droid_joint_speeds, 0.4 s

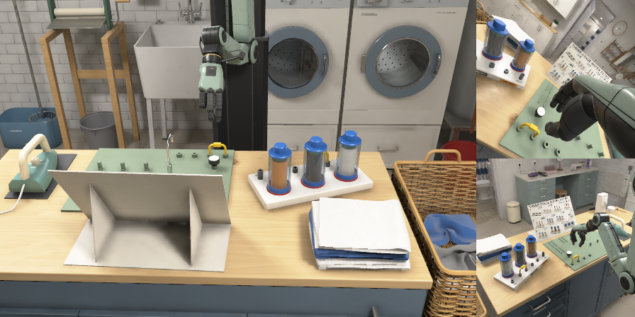R joints 23 -12 134 10 -80 -15, 466 -107 1038, 9 -5 -100, 99 -11 9, 34, tips 19 29 149, 31 83 150, 8 83 150, -13 49 80. Torso joints 802. Camera 1926 -94 1725, -86 3 -51, 5 100 -2

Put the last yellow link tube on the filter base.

[0.00, -0.01, -0.03, 0.00, 0.05, -0.01, 0.70, 0.000, 0.000, 0.000, 0.000, 0.000, 0.000, 0.000, 0.000, 0.000, 0.000, 0.000, 0.000, -0.093]
